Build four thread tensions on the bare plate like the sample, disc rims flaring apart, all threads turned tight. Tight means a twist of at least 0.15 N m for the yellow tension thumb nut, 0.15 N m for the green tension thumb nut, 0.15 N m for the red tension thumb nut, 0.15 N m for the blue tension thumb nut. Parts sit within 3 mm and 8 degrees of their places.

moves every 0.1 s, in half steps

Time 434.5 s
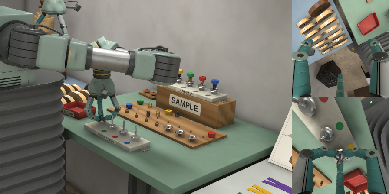C517 R467632602500600500405500532024t500479632i517509633m483509633e514572550 L414575675500600500566500425142t500582647i571459647m429459647e350527702

hold
hold
hold
R498498498t500504498i496496497m504497498
R498496498t500499500i500499500m501500500
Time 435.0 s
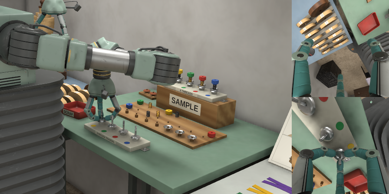C517 R467632602500600500405500532024t500478632i517509633m483509633e514572550 L414575676500600500566500425142t500582647i571459647m429459647e350527702

R498494498t500498500i501501500m499501500
R498490498t500497500i503502500m497502500
R498478498t500496500i504503500m496502500
R498466498t500493500i508505500m492505500
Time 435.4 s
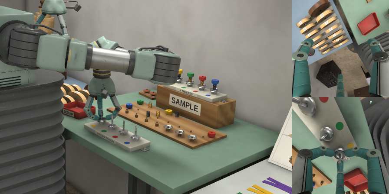C517 R467631602500600500405500532030t500475633i519510633m481510633e514571550 L414575676500600500566500425142t500582647i571459647m429459647e350527702

R500452498t500495500
R507448497
R544452492500498500500
R586464485500496500500
